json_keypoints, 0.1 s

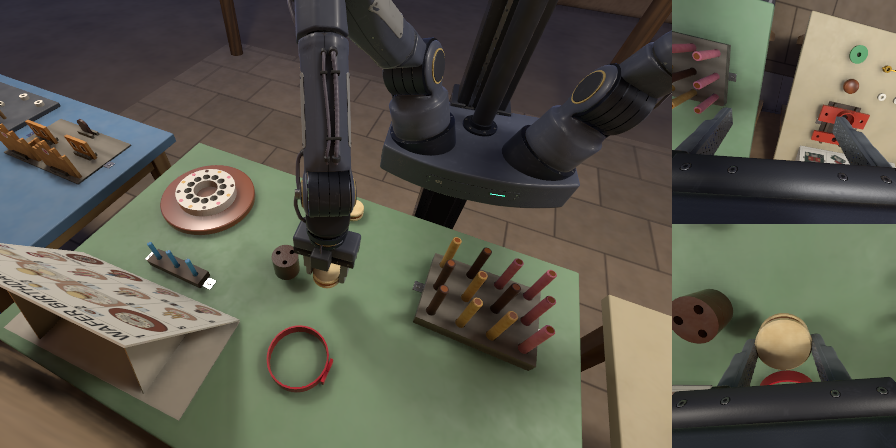R 491 -266 87, 1 0 -100, 0 100 0, 57. L 426 325 305, 0 0 -100, 0 100 0, 110. Base. Camera 813 -168 659, -61 -16 -78, -28 96 3
{"right": {"points": [490.6, -265.7, 207.0, 491.2, -304.5, 87.1, 491.3, -227.6, 86.9]}, "left": {"points": [426.0, 324.8, 424.8, 425.7, 389.6, 304.7, 425.7, 259.6, 304.9]}, "base": [0.0, 0.0, 0.000]}

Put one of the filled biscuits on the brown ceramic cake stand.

{"right": {"points": [472.0, -315.9, 206.3, 472.3, -353.8, 86.5, 472.4, -278.8, 86.2]}, "left": {"points": [425.8, 324.7, 424.8, 425.7, 389.6, 304.8, 425.8, 259.6, 304.8]}, "base": [0.3, 0.0, 0.000]}
